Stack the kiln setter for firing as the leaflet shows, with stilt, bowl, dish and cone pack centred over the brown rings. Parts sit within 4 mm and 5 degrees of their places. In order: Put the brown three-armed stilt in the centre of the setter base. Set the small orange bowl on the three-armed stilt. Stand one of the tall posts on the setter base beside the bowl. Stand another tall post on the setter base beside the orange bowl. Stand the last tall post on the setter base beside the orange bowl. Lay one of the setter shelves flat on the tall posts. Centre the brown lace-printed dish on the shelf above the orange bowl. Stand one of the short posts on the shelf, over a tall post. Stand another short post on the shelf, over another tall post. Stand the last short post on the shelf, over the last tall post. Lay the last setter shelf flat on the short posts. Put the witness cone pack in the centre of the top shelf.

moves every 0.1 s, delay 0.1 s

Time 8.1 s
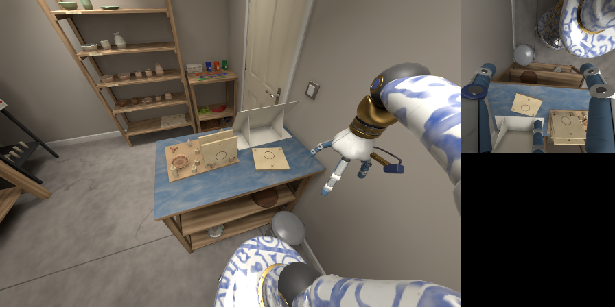C546 R577592320500600500401500513142t500418647i571541647m429541647e553535243

hold
B502503505
B508510519
B515521537
B521530553
B524536563
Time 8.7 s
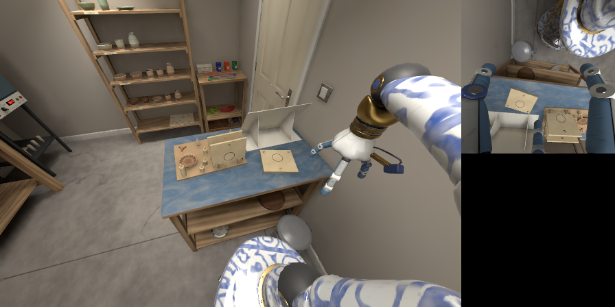C546 R577592320500600500401500513142t500418647i571541647m429541647e554535241

B525538567
B524536563
B521530553
B515521538
B508511520
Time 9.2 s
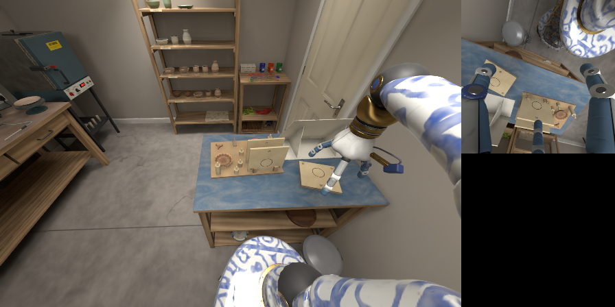C546 R577592320500600500401500513142t500418647i571541647m429541647e555535241

B506503509
B513500510
B524500519
B533501527
B537501531
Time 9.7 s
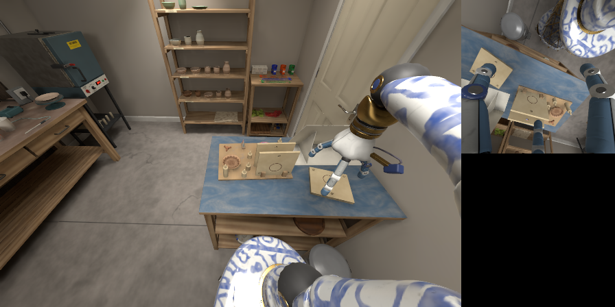C546 R577592320500600500401500513142t500418647i571541647m429541647e553535241

B536501529
B530500524
B519500516
hold
hold
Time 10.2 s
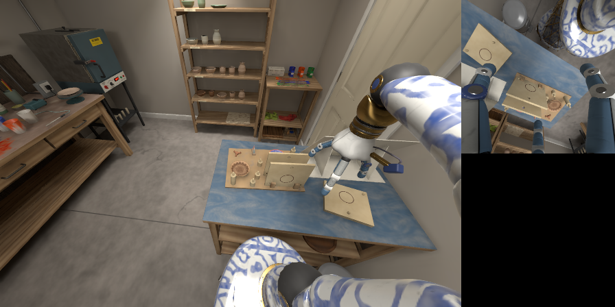C546 R577592320500600500401500513142t500418647i571541647m429541647e553535242

hold
hold
hold
hold
R500500501500501500500
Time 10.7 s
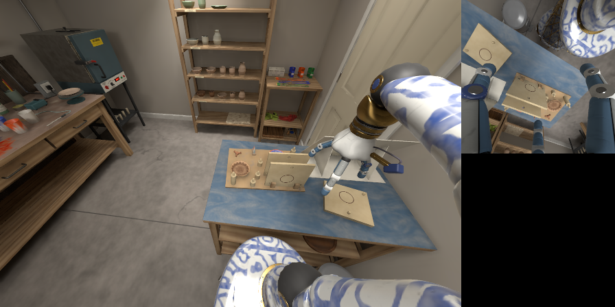C546 R577592320500600500401500513142t500418647i571541647m429541647e553535243

R502501506500505499500t500506500i495497500m505497500
R504502511500510499500t500512500i490494500m510494500
R506502516501515499500t500511500i490494500m510494500
R507502519501518498500i497499500m503499500
R508503519501520498500t500506502i490494502m510494502
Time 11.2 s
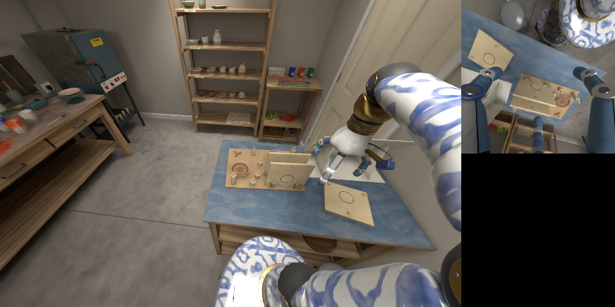C546 R579593325501600500404501529124t500430647i560535647m440535647e551534248

R508503519501520498500t500496500i499500500m501499500
R508503518501519498500t500499499i499499499m501499499
R507503517501519498500t500501498
R506502516502519498500t500513501i485491501m515492501
R506502516502519498500t500502500i500500499m500500499
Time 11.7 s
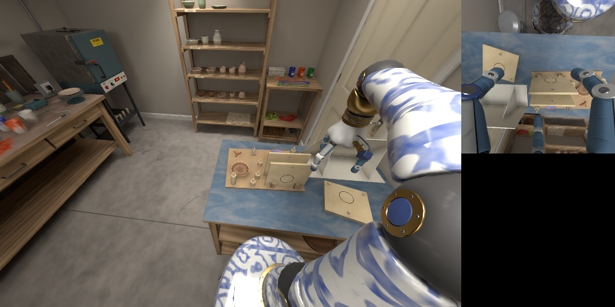C546 R583595335505600500421504561117t500432647i557533647m443533647e547534260

R507502515502519498500i503502499m497502499
R507502515502520498500
R506502514502519498500
R505502513502519498500
R505502513502519498500
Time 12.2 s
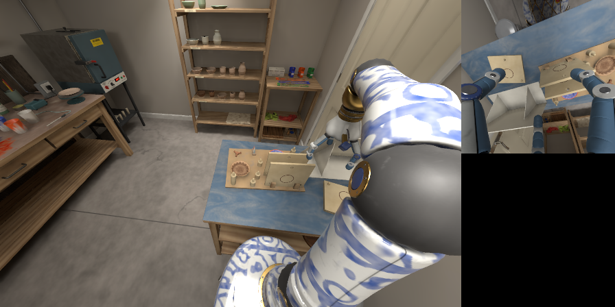C546 R587596342509600501447504585117t500433647i557533647m443533646e545534269

R505502513502519498500
R505502512503519498500
R504502512503519498500
R504501511503519498500
R504502511503519498500
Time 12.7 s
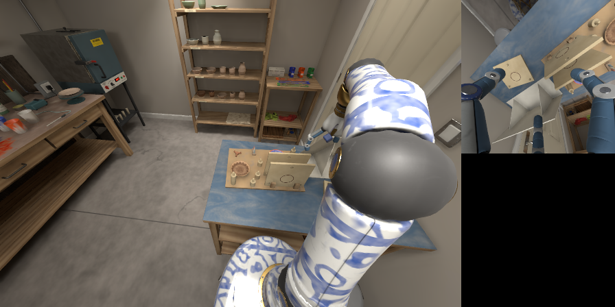C546 R589597349513599501480501598117t500433647i558533646m442533646e543536276

R505502510503519498500
R504501510503519498500
R504502510503519498500
R503502510504519498500
R503502510504518498500
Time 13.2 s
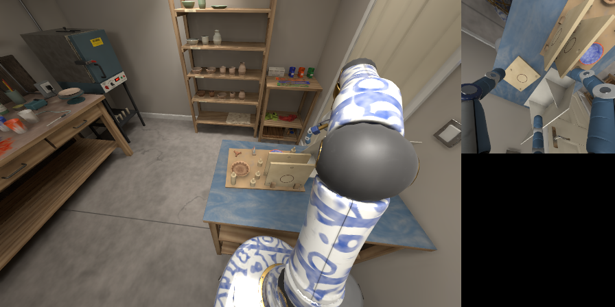C546 R591598354517599501515496599117t500433647i558533646m442533646e541538282

R503501509504518498500e493505512
R503501509504519499500e493505512
R503501509504519499500
R504501509504519498500
R503502509504518498500
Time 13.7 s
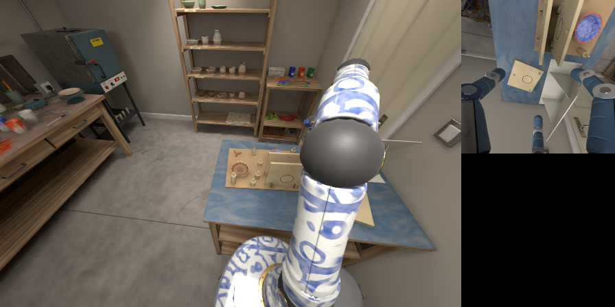C546 R593598359520598502547489587117t500433647i558533646m442533646e539540288

R503502509504518498500
R503502509505519499500
R503501509505519499500
R503501509505519498500
R504501509505518498500
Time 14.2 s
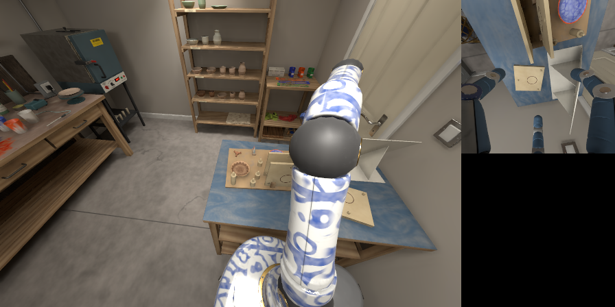C546 R595599364523597502573481565117t500433647i558533646m442533646e537543294

R504502509505518499500
R504502509505518499500
R504502510505519498500
R504502510505519498500
R504502511506519499500
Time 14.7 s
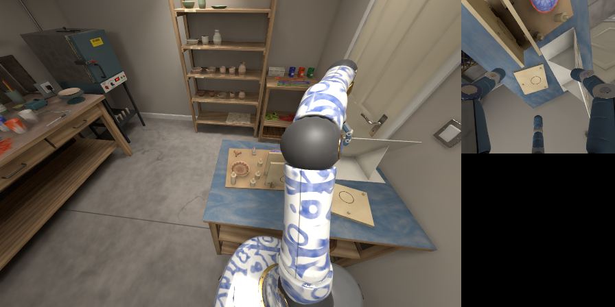C546 R597600369527596502590474535117t500433647i558533646m442533646e536546300

R504502511506518499500
R504502511506518498500
R504503512506518498500
R505503512506518499500
R505502512506518499500
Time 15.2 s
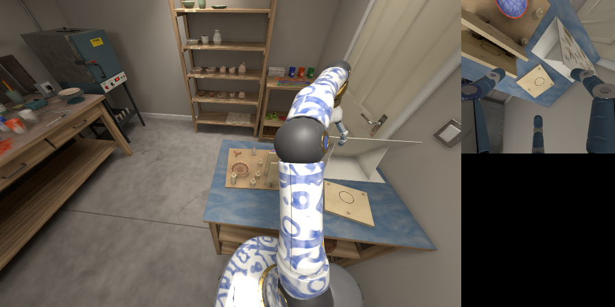C546 R599602375530595503595470500117t500433647i558533646m442533646e535551306

R505502513506518499500
R505503514507518498500
R506504515507518498500
R505503515507518499500
R505504516507518499500
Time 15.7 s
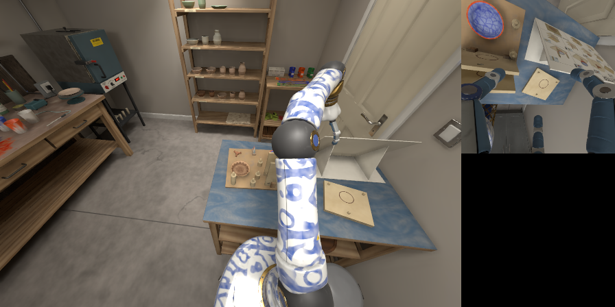C546 R602603382533594503589470465117t500433647i558533646m442533646e536557314

R506504516507518499500
R506504516506517499500
R505503514506514499500
R504503511505510499500
hold
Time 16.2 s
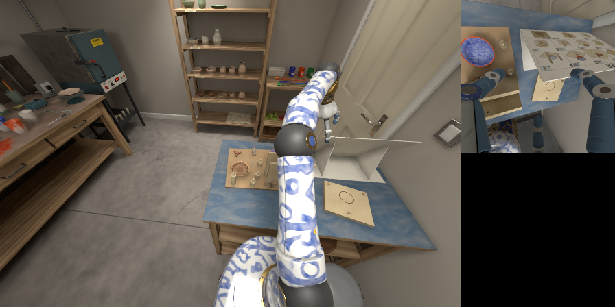C546 R605605390536593503574474438117t500433647i558533646m442533646e540565321

hold
R500499500500500500500
hold
hold
R487508504500497501500t500505500i497498500m503498500e489502501
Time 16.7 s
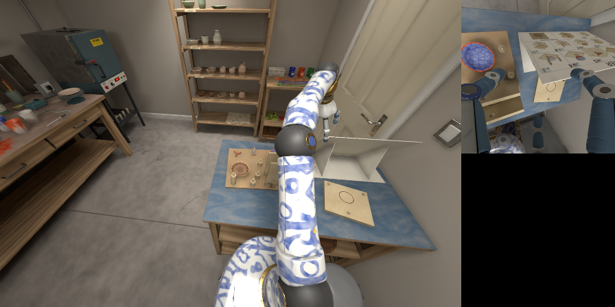C546 R605605391536593503572474435117t500433647i558533646m442533646e541566322

R473517508499494502500t500510500i492496500m508496500
R461524512499491503500t500513500i489494500m511494500
R456528514499489504500i489494500m511494500
R453529514499488504500i489494500m511494500
R452528515499487504500t500503500i489494500m511494500
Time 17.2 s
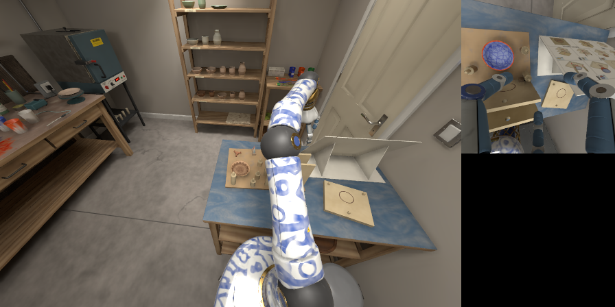C546 R589616397531595507581477446090t500446647i546527646m454527646e532567321

R451526516499486504500t500504500i490494500m510494500
R451526517499485505500t500507500i490494500m510494500
R451525517500485505500t500509500i490494500m510494500
R451525516500485505500t500512500i490494500m510494500
R452526515500485505500t500512500i490494500m510494500e485510502
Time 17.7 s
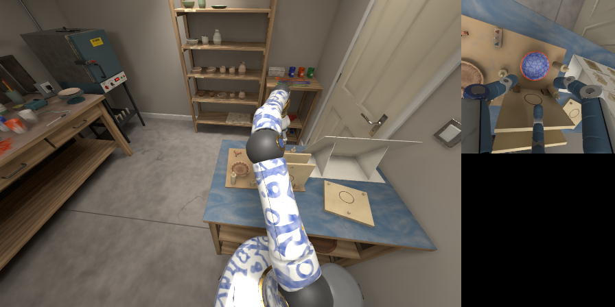C546 R562630406521597512594483470061t500456647i530518647m470518647e523569321

R452527514500484505500t500512500i496497500m504497500
R452528513501484504500t500512500i496498500m504498500
R452530512501485504500t500508497i489494496m511494496
R453531513501486504500t500502500i498499500m502499500
R454531513501486504500t500504499i496498499m504498499
